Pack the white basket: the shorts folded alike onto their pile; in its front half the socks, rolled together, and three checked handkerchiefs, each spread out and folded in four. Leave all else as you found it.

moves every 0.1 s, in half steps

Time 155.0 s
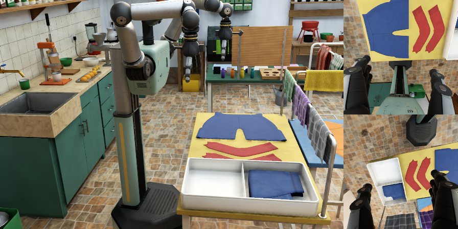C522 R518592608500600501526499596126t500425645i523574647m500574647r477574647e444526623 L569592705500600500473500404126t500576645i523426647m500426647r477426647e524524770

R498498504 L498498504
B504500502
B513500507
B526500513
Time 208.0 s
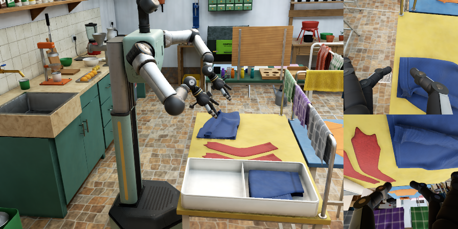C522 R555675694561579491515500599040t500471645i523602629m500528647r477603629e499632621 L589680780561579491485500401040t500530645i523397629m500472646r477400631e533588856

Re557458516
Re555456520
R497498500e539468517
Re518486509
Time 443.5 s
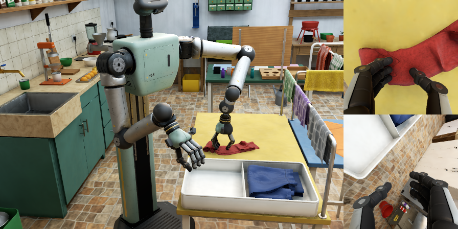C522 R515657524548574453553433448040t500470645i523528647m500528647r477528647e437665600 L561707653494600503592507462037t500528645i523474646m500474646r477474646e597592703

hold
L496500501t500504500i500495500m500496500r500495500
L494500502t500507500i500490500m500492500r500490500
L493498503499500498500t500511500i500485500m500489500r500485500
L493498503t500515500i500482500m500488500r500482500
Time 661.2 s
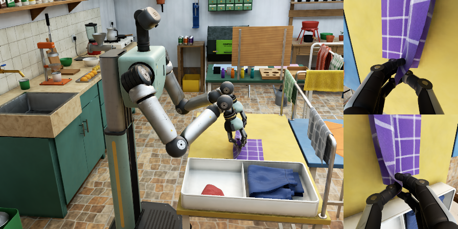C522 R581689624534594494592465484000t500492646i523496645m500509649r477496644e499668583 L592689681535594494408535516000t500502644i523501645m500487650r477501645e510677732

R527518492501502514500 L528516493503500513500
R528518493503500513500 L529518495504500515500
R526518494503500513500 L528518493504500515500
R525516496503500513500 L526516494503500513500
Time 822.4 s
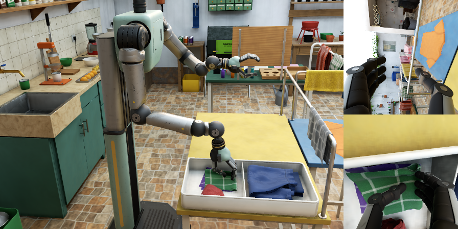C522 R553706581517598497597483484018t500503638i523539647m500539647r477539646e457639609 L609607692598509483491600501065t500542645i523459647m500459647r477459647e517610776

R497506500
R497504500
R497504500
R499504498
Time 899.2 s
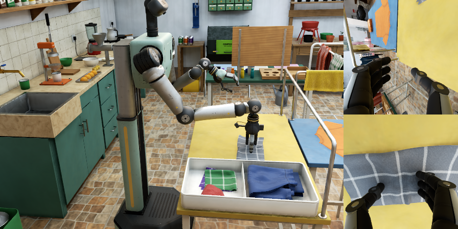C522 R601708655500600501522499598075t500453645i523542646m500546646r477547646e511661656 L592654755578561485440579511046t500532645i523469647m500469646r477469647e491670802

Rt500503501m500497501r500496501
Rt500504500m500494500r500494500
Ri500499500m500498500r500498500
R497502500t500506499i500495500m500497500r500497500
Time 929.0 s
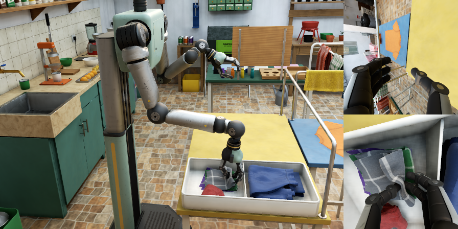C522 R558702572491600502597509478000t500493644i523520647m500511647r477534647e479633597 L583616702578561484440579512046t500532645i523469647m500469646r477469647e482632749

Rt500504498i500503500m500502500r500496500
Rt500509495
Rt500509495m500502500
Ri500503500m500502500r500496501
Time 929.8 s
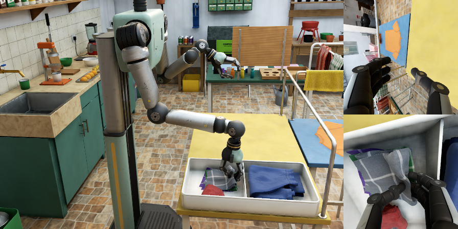C522 R558702572491600502597509477000t500501639i523525647m500519647r477526647e479633597 L583616702578561484440579512046t500532645i523469647m500469646r477469647e482632749

Rm500502500
Rm500502499r500499500
Rm500502499
hold
Rm500503500
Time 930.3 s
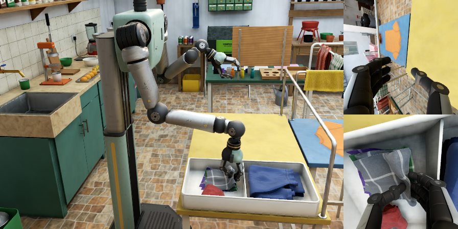C522 R558702572491600502597509477001t500502638i523525647m500521646r477525646e479633597 L583616702578561484440579512046t500532645i523469647m500469646r477469647e482632749

Rm500504500
Rm500503500
hold
hold
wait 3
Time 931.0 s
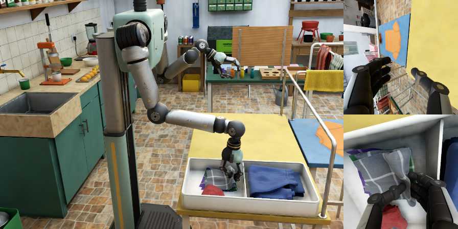C522 R558702572491600502597509477004t500502638i523525647m500524647r477525646e479633597 L583616702578561484440579512046t500532645i523469647m500469646r477469647e482632749

Re494502499
hold
R497498500
hold
hold
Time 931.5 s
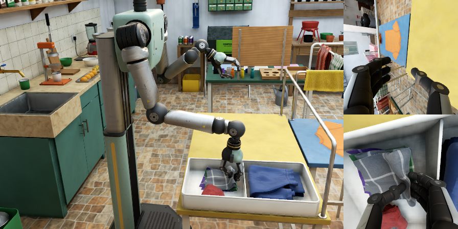C522 R558701572491600502597509478004t500502638i523525647m500524647r477525646e478633597 L582616702578561484440579512046t500532645i523469647m500469646r477469647e482632749

R497500500499498493500
R497502500496496483500e463510512
R494504499494494477500
R493502501496494475500
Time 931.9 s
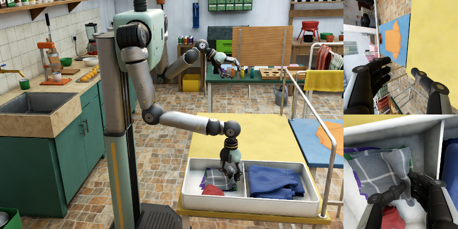C522 R558702571501600499598498480004t500503638i523525647m500524647r477525646e471635599 L583616702578561484440579512046t500532645i523469647m500469646r477469647e482632749

R496502501497494474500
R497504500496498475500e457506517
R498504501496500475500
R497504500494500474500
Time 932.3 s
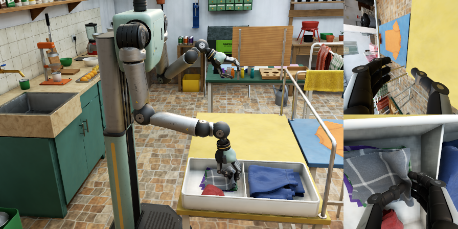C522 R558703571520598496596480482004t500503638i523525647m500524647r477525646e462637604 L583616702578561484440579512046t500532645i523469647m500469646r477469647e482632749

R497504500494500474500
R497502500494500474500
R498502501497498474500
R498504501497498474500
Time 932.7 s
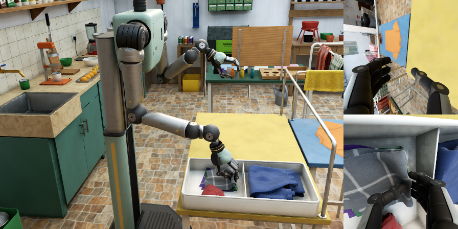C522 R558704571539592493591461484004t500503638i523525647m500524647r477525646e453637609 L582616702578561484440579512046t500532645i523469647m500469646r477469647e482632749

R497502500495500481500e472498507
hold
R499498498500500497500
hold
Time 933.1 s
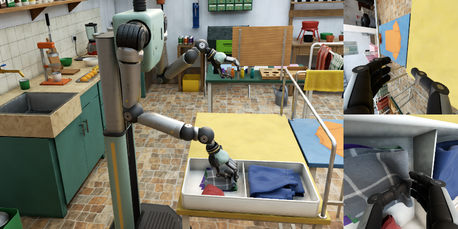C522 R558704571546588491587453485004t500503638i523525647m500524647r477525646e449637610 L582616702578561484440579512046t500532645i523469647m500469646r477469647e482632748

R498500501
Ri500503500m500503500r500503500
Ri500504501m500505501r500505501
Rr500505501
Ri500504500m500505500r500505501
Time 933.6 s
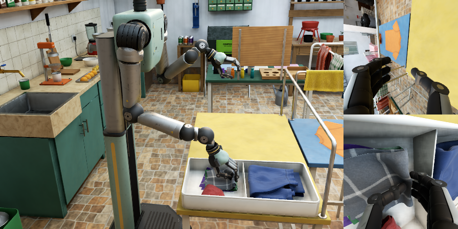C522 R558704571547588492587453485008t500503638i523528648m500529647r477529647e449637610 L582616702578561484440579512046t500532645i523469647m500469646r477469647e482632749

Rr500504500
Ri500503500m500504500r500504500
Ri500504500m500504500r500504500
Rm500504500r500504500
Ri500503500m500504500r500504500
Ri500503500m500504500r500504500
Ri500503500m500504500
Ri500503500m500504500r500503500
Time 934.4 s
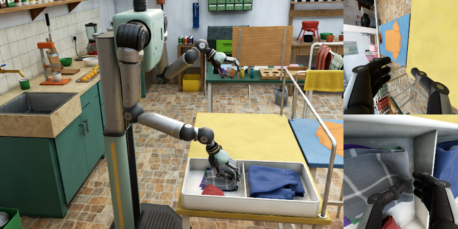C522 R558704571547588492587453485017t500503638i523535647m500537647r477537647e449637610 L583616702578561484440579512046t500532645i523469647m500469646r477469647e482632749

Ri500503500
Ri500503500
R499494498i500503500
R500486500
R498482501499500498500
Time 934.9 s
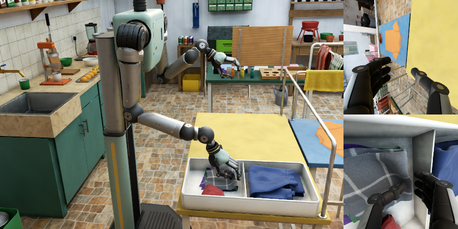C522 R558703571547588492587453485019t500503638i523538647m500539647r477539647e449637610 L583616702578561484440579512046t500532645i523469647m500469646r477469647e482632749

R498482501
R498482501
R498482501
R497482503501500502500
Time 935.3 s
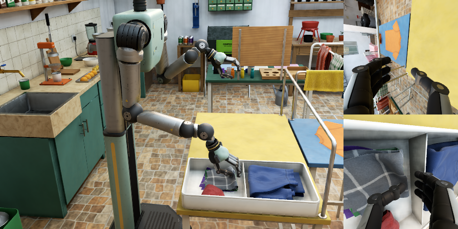C522 R558699571547588491587452485019t500503638i523539647m500539647r477539647e448636611 L582616702578561484440579512046t500532645i523469647m500469646r477469647e482632749

R497480503501500504500
R495480504501500504500
R494482502501500504500
R491484505501500504500
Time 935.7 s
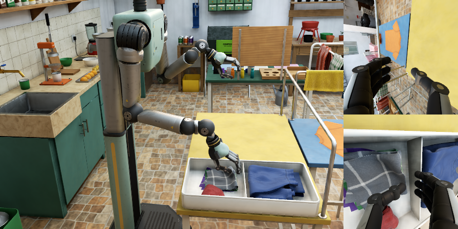C522 R558695572544589492588455485019t500503638i523539647m500539647r477539647e449636611 L583616702578561484440579512046t500532645i523469647m500469646r477469647e482632748

R492482506501500504500
R491484508501500504500
R491484508501500504500
R492488506501500504500
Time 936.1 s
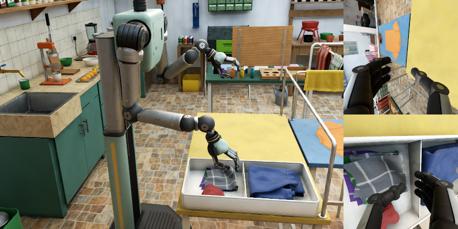C522 R556692574541591493589458484019t500503638i523539647m500539647r477539647e448636612 L583616702578561484440579512046t500532645i523469647m500469646r477469647e482632749

hold
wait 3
R497498500
R499498498
hold
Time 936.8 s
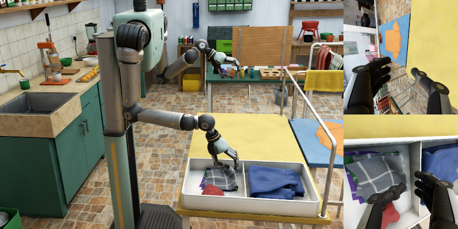C522 R556691574540591493590459484019t500503638i523539647m500539647r477539647e449636611 L582616702578561484440579512046t500532645i523469647m500469646r477469647e482632748

hold
hold
R493498508501500507500
R490500516503500513500
R489500519503502513500
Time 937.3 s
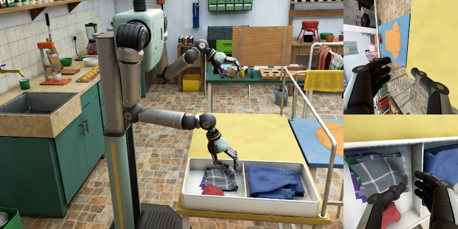C522 R555691575536593494592464484019t500503638i523539647m500539647r477539647e449637610 L582616702578561484440579512046t500532645i523469647m500469646r477469647e482632748

R489500519503502513500
R488502514503500516500
R490504513503500516500
R492504512503500513500
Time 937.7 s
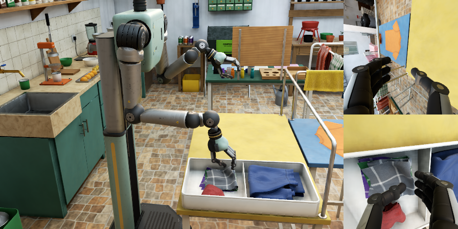C522 R552692579525597495595474483019t500503638i523539647m500539647r477539647e451637607 L582616702578561484440579512046t500532645i523469647m500469646r477469647e482632748

R490506510503500510500
R489510509502500509500
R491514508501500507500
R495516504501500504500
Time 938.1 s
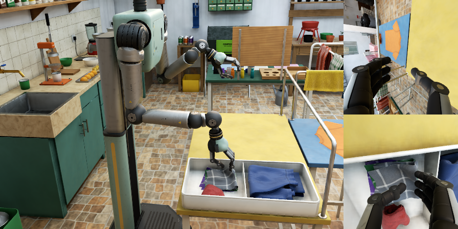C522 R551695581518598496597482482019t500503638i523539647m500539647r477539647e453637606 L583616702578561484440579511046t500532645i523469647m500469646r477469647e482632749

R498516501
R501516502
R504516499
R507516499500500500500
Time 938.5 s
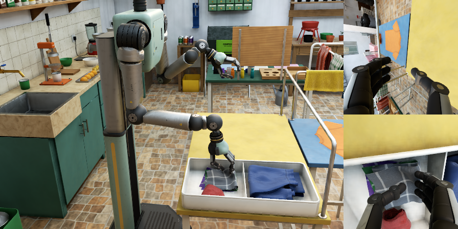C522 R551698581517598497597482482019t500503638i523539647m500539647r477539647e454637605 L582616702578561484440579512046t500532645i523469647m500469646r477469647e482632749

R504518499
R503518500
R503516500
R504516499
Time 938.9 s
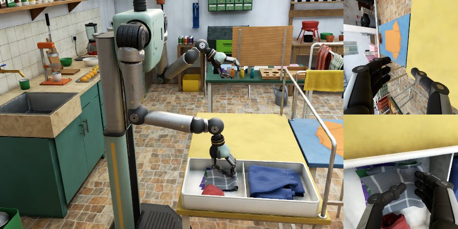C522 R552702581517599497597483482019t500503638i523539647m500539647r477539647e455637605 L583616702578561484440579512046t500532645i523469647m500469646r477469647e482632749

R503516497
R502508499
hold
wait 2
R497500500
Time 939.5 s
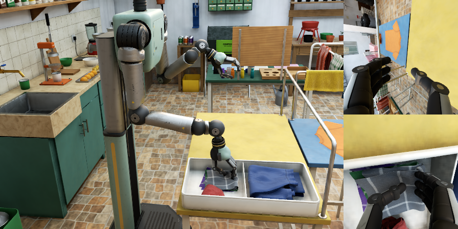C522 R553705581517598497597483482019t500503638i523539647m500539647r477539647e456637604 L582616702578561484440579512046t500532645i523469647m500469646r477469647e482632749

R498504501
R498506501
R497504500
R497504500500498500500
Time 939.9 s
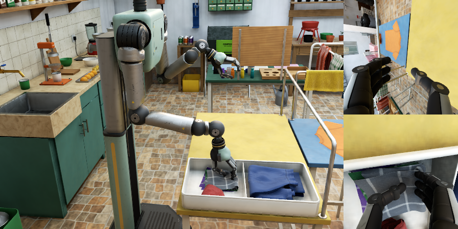C522 R553706581517598497597483482020t500503638i523539647m500540647r477539647e456637604 L583616702578561484440579512046t500532645i523469647m500469646r477469647e482632749

R498506501
R500504500
hold
R497500500
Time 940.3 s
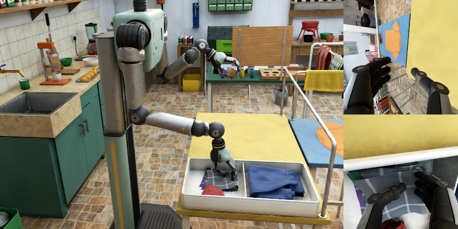C522 R553707581517598497597483483020t500503638i523539647m500540647r477539647e456637604 L583616702578561484440579512046t500532645i523469647m500469646r477469647e482632749

hold
hold
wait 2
R498486501
R498474501
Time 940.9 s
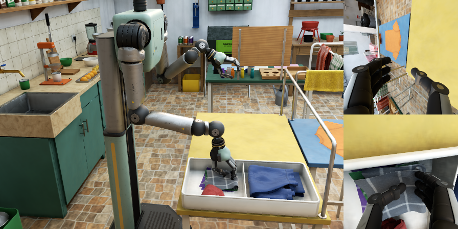C522 R553705581517598497597483483020t500503638i523539647m500540647r477539647e456637604 L583616702578561484440579512046t500532645i523469647m500469646r477469647e482632749

R500468500
R500470500
R497472500500496503500
R493472498501492504500
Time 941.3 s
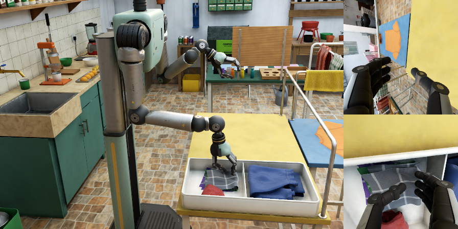C522 R553699581516599497598484485020t500503638i523539647m500540647r477539647e456637605 L582616702578561484440579512046t500532645i523469647m500469646r477469647e482632749

R489472496501488504500
R483472495501486504500
R477474493501486504500
R475476492501486504500
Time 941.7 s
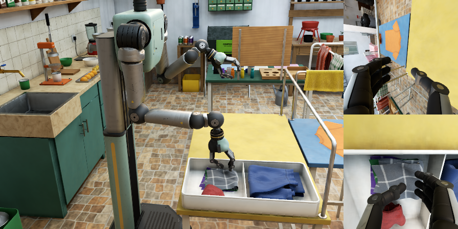C522 R549693580513599499599487495020t500503638i523539647m500540647r477539647e456637608 L583616702578561484440579512046t500532645i523469647m500469646r477469647e482632749

R475482492499486506500
R475488492499486506500
R475494492499488506500
R475496492499488506500
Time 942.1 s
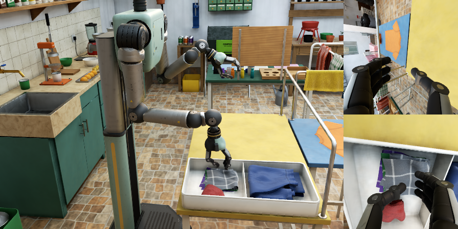C522 R544691578509600500599491505020t500503638i523539647m500540647r477539647e455637610 L583616702578561484440579512046t500532645i523469647m500469646r477469647e482632749

R475498492499488506500
R474500490501488507500
R476500489499488508500
R476500489498488507500
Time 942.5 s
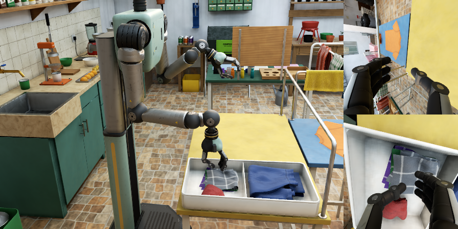C522 R539691576504600500599496515020t500503638i523539647m500540647r477539647e454637610 L582616702578561484440579512046t500532645i523469647m500469646r477469647e482632749

R473500488498488507500
R473500488499488506500
R473500488499488506500
R473502488498490507500
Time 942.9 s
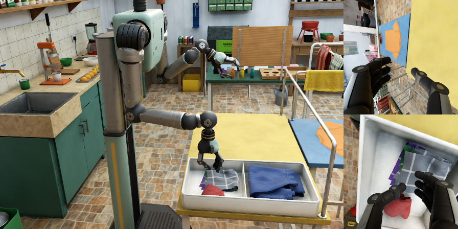C522 R533691573499600499597501524020t500503638i523539647m500540647r477539647e452637610 L582616702578561484440579512046t500532645i523469647m500469646r477469647e482632749

R472504487498488507500
R469504487501488507500
R469504487501488507500
R472504487499490506500
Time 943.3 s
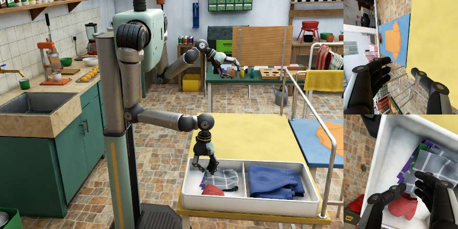C522 R527693571494600499595506531020t500503638i523539647m500540647r477539647e450637610 L582616702578561484440579512046t500532645i523469647m500469646r477469647e482632748

R481504492498494504500
R493500498498498501500
hold
hold
R498500501
